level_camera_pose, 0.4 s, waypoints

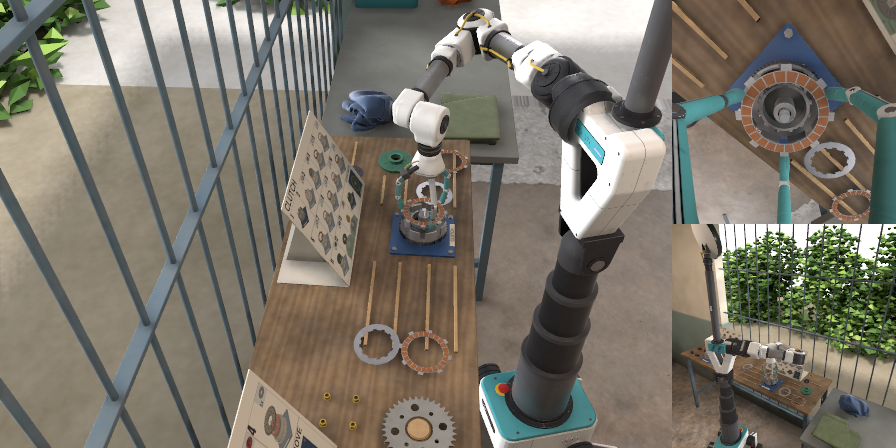R 182 1166 1281, 0 100 0, -15 0 99, 112, tips 0 -61 199, 55 31 200, -54 32 200. Base. Camera 1257, -4 68 73, 100 5 0
R546791570500600500485500599112t500500500i500500500m500500500 B500500500

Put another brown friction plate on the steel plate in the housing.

R546793570500600500485500599109i499499500m501499500
